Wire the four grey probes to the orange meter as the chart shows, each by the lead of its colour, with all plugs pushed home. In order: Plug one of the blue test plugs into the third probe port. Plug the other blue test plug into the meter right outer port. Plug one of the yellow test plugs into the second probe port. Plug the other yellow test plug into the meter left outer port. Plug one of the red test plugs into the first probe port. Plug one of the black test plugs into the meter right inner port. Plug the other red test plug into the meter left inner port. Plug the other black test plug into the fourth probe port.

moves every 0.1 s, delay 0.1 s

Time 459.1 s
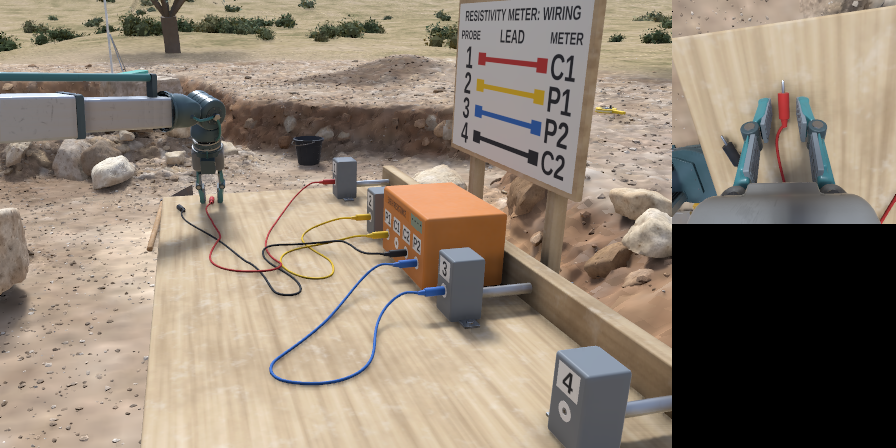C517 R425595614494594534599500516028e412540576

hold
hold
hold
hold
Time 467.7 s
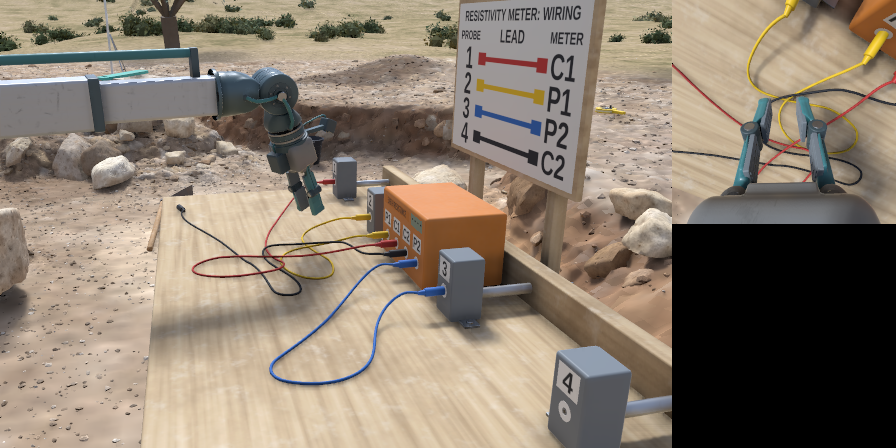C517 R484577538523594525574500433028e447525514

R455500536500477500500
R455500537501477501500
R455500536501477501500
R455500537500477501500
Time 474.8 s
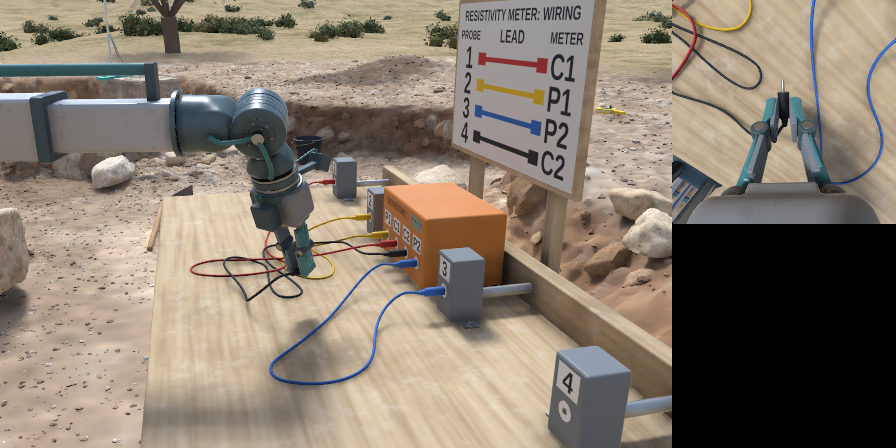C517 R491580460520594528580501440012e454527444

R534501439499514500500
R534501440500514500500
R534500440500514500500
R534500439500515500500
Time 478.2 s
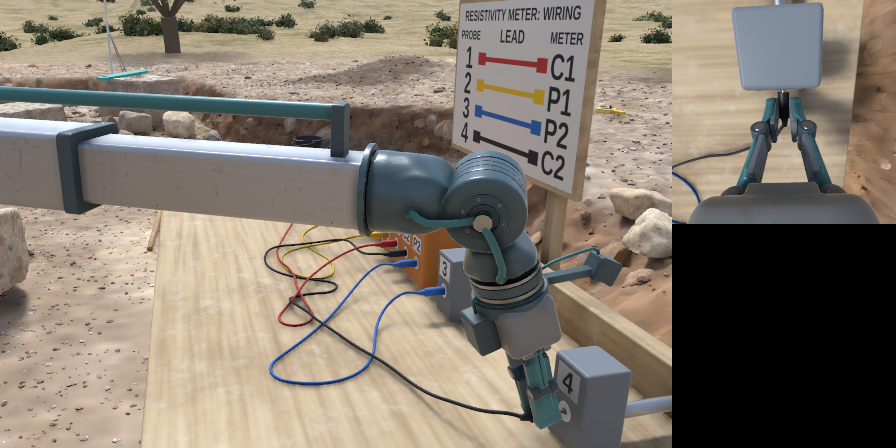C517 R552587386533594508524500403012e509533387

R514501503
R515501503501500497500
R514501503
hold
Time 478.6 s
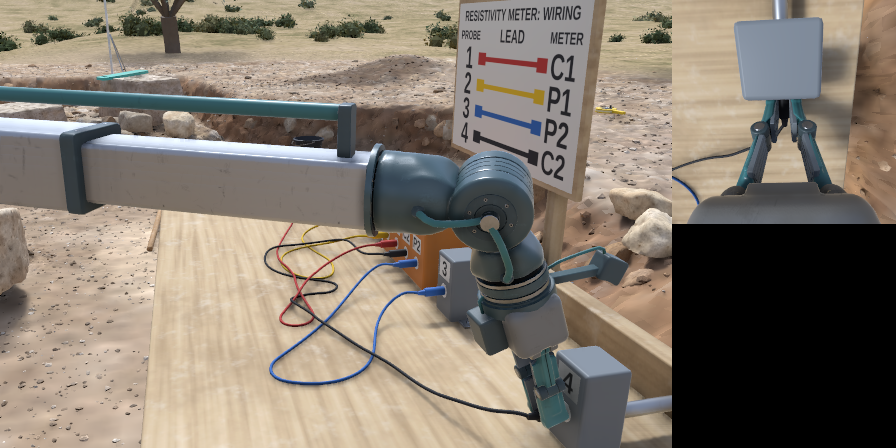C517 R554587386533594508524500403012e511533388

hold
R504500501500500498500
R499499500500500499500
R498499499
hold
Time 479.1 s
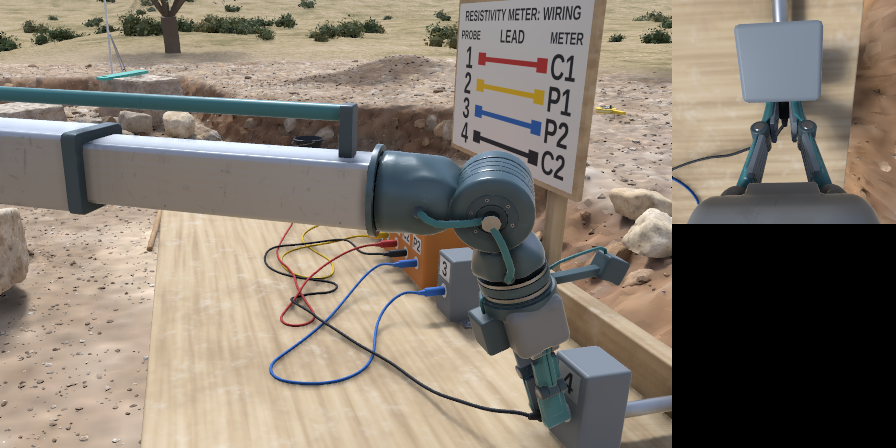C517 R554587386533594508523500403012e511533388

hold
R499499500500500500516
hold
hold
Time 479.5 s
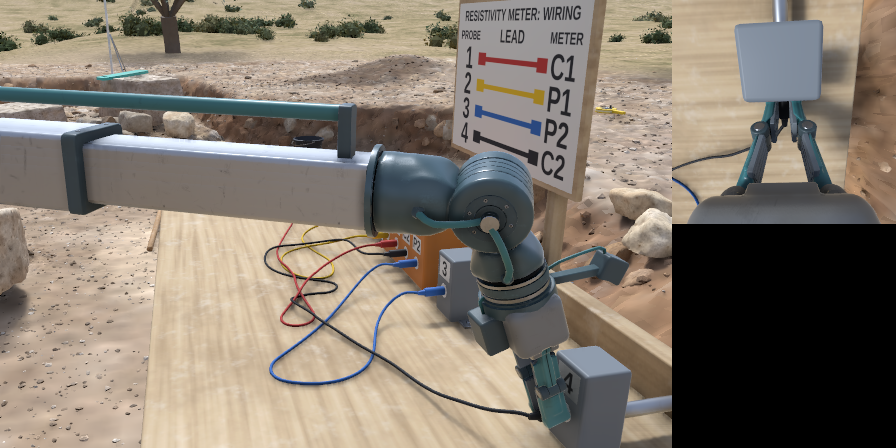C517 R554587386533594508523500403013e510533388

hold
hold
hold
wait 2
R497491500
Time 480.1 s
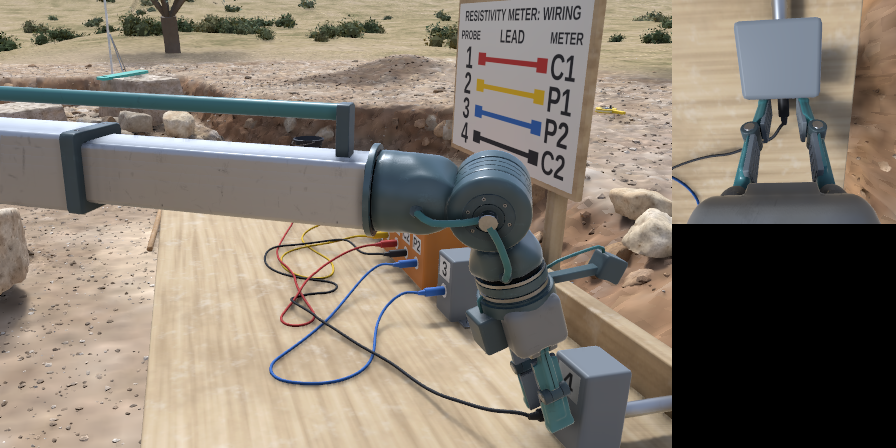C517 R553586386533594508523500403028e510533387

R492481499500500500540
R483467496500500500540
R474460494500500500540
R466456492500500500540
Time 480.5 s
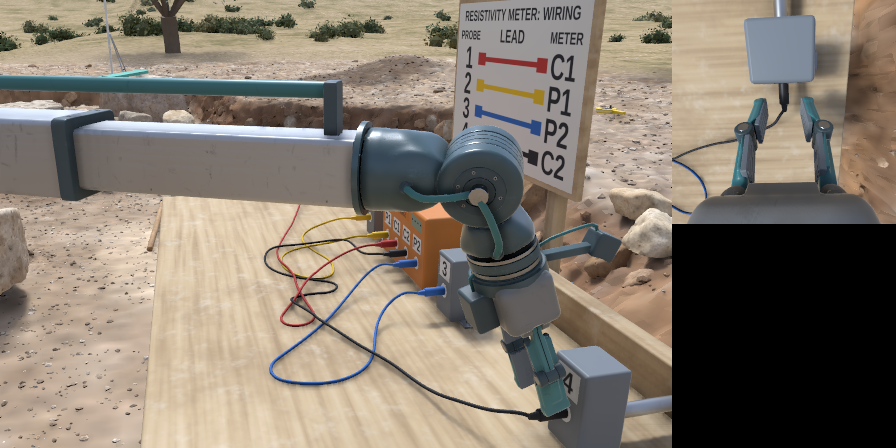C517 R548577385533594508523500403050e505525386

R460456491500500500540
R456460490500500500533
R454463489
R457469490
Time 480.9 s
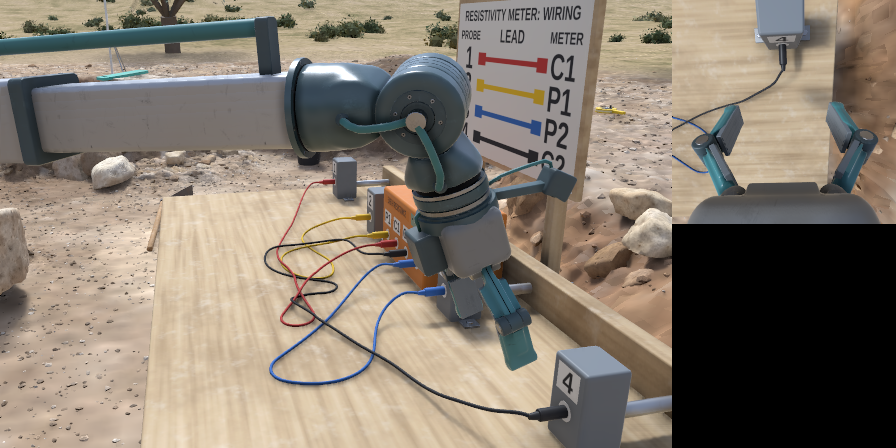C517 R534563381533594508523500403096e491512384

R463473492
R473481494
R481487495
R490493498
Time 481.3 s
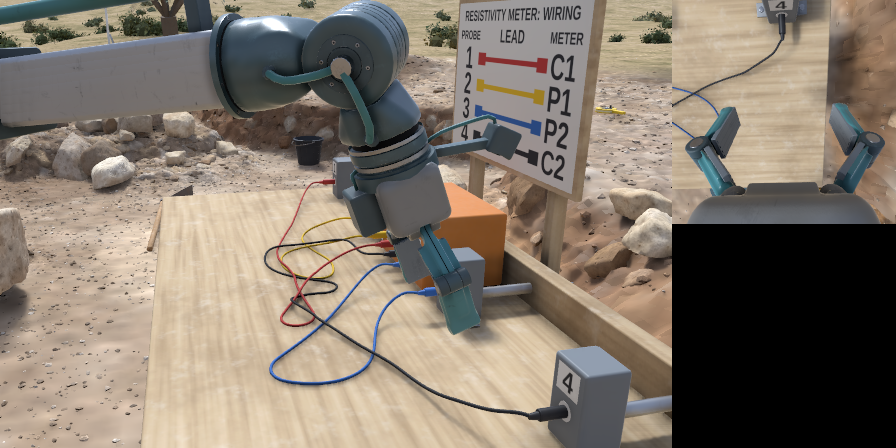C517 R523555379534594508523500403096e482506382

hold
hold
hold
hold
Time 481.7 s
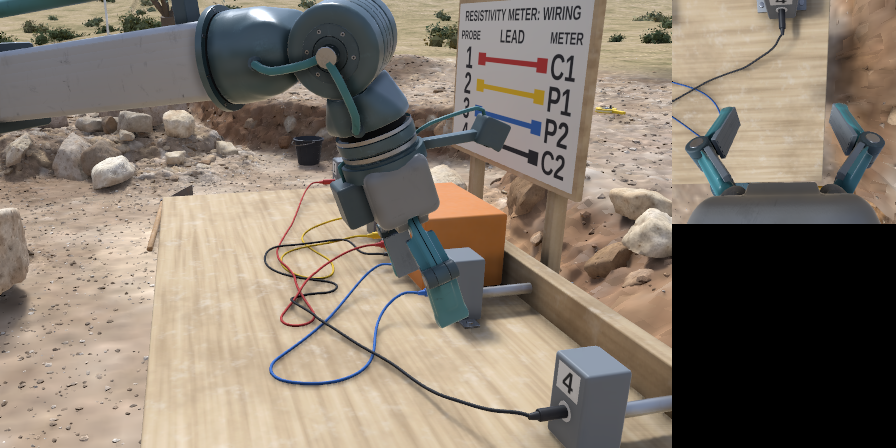C517 R522554378533594508523500403096e479504382

hold
hold
hold
hold
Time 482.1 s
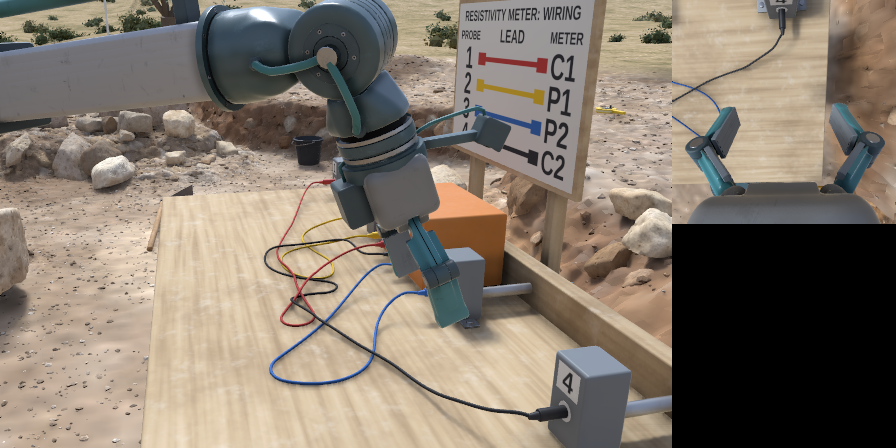C517 R522554379533594508523500403096e479504382

hold
hold
hold
hold
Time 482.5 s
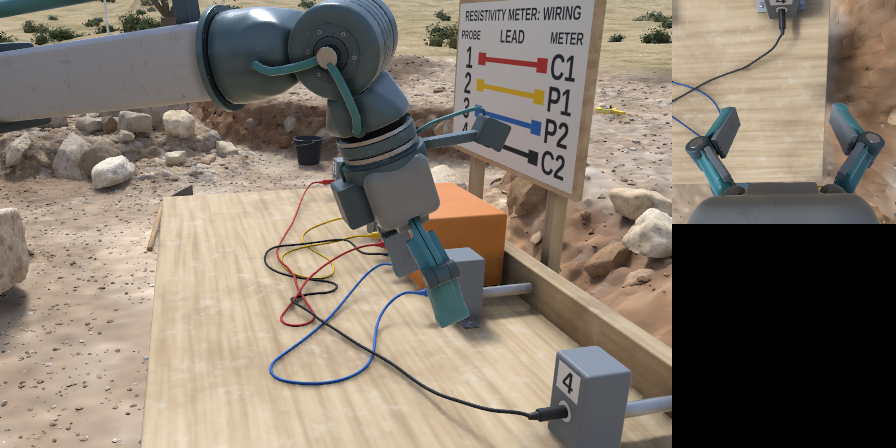C517 R522554379533594508523500403096e479504382

done
